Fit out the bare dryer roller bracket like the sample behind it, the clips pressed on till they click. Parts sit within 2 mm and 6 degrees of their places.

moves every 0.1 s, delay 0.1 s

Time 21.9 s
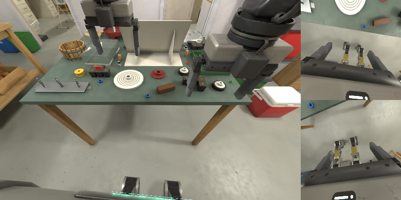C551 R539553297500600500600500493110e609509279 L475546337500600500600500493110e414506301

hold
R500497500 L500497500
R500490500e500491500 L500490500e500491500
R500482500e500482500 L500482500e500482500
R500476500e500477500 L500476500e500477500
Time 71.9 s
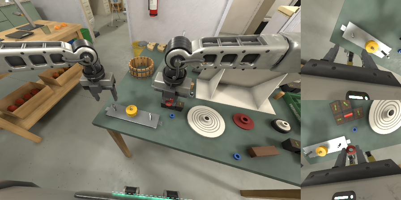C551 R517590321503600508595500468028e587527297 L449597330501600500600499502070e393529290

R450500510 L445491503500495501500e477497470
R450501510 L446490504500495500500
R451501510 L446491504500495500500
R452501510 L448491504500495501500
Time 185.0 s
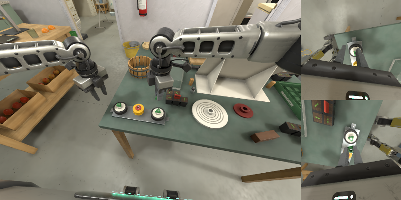C551 R506589327501600499529499404015e576524301 L442596334500600500554500584031e390532287

R451505509 L452487498
R458511508501501501500 L454488498
R475516505 L463491498
R491517503 L473493499
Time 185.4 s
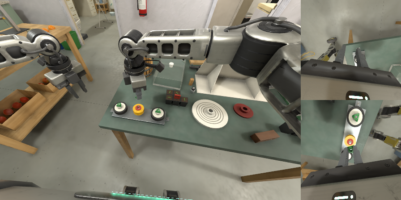C551 R486592330500600500528499404015e555527304 L422591333501600500554500584031e381530275

R500511502 L486496500
hold
hold
R500500499
hold
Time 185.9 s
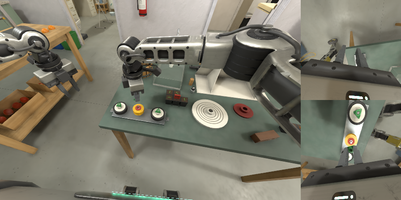C551 R485596330500600500528500404015e552530304 L417589332500600500554500584031e379530271

R500500500
hold
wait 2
R500511500
R500522500
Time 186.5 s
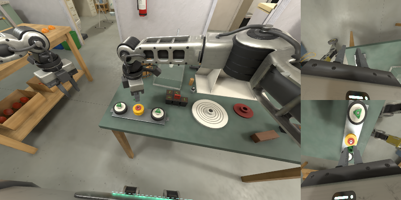C551 R485596330500600500528500404015e552530304 L417589332500600500554500584031e379530271

R500526500
R500524501
R501518500
R500512500
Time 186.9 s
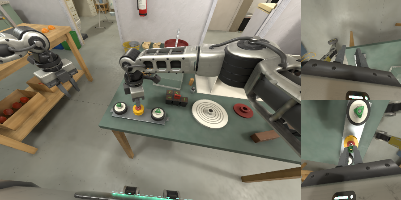C551 R485606330500600500528500404015e551535304 L417589332500600500554500584031e379530271

R500510500
R500511500
R500511500
R500511500
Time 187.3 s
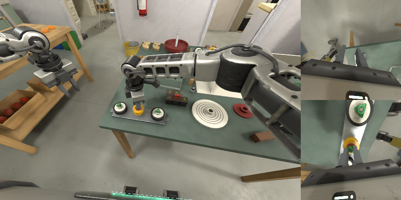C551 R486611330500600500528500404015e550538303 L417589332500600500554500584031e379530271

R500514500
R501517500
R501518500
hold
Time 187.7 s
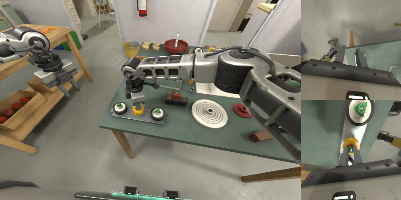C550 R485612331499600501528501404016e550539304 L417589333500600500554500584031e379530272

hold
R501512500
R501507500
R501503500
R501500501
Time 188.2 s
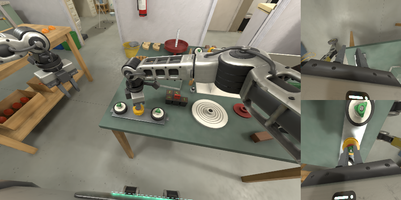C551 R485612330500600500528500404015e550538304 L417589333500600500554500584031e379530271

R501499501
hold
hold
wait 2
R501499500500499499515
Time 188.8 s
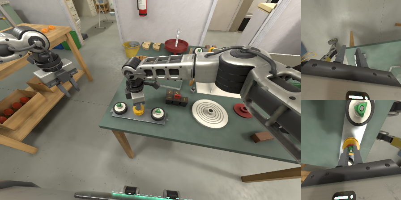C551 R485612330500600500527500404015e550538303 L417589332500600500554500584031e379530271

hold
R500499500500500500500
L500500500
R500494500
R502483499
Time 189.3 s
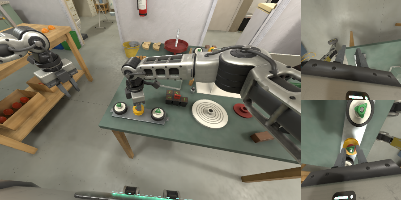C551 R486611330500600500528500404030e550538303 L417589332500600500554500584031e379530271

R512475498
R527473497
R539477495
R545484494
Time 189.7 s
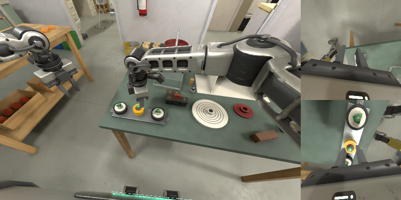C551 R491602330500600500528500404030e558532304 L417589333500600500554500584031e379530271

R548489494
R548490494
R548490493
R548490493e543490483
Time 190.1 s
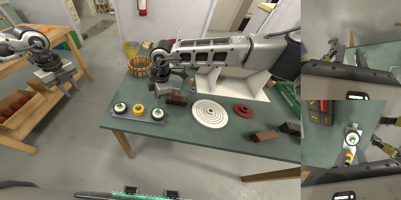C551 R511596327500600500528501404030e578528301 L417589332500600500554500584031e379530271

R548490494e542491480
R547490494e539493478
R541492494e534494478
R532494496
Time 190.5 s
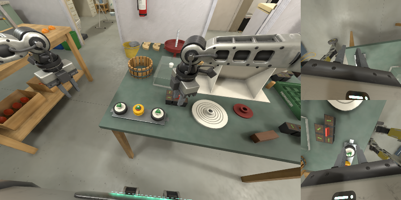C551 R532592324500600500528500404030e596525293 L417590332500600500554500584031e379530271

R520496498
R508498499
hold
R500500500
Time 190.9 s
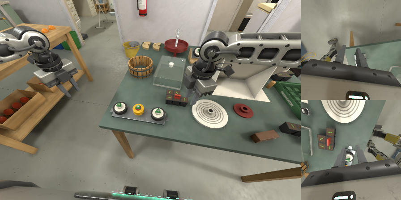C551 R541590323500600500528500404030e603523287 L417589332500600500554500584031e379530271

hold
hold
hold
hold
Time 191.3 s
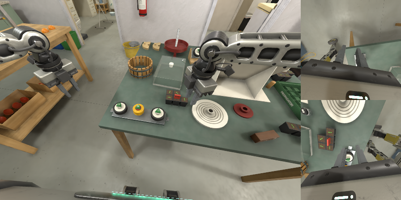C551 R542590323500600500528500404030e603523287 L417589332500600500554500584031e379530271

hold
hold
hold
hold
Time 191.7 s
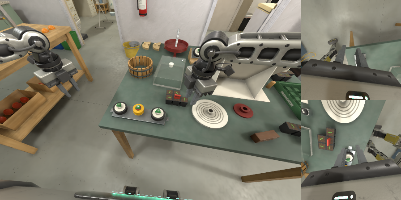C551 R542590323500600500528500404030e603523287 L417589332500600500554500584031e379530271

done
